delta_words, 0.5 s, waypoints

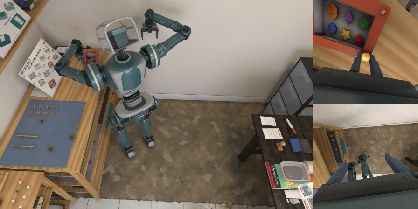R -59 1115 1497, -1 100 1, 99 1 12, 110. L -653 1323 1419, 0 100 0, 27 0 -96, 24. Base. Camera 1402, 0 81 59, 100 0 0

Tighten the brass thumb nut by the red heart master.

R right 0 tipaway 0 L right 0 cw 7 close 5 B500500500
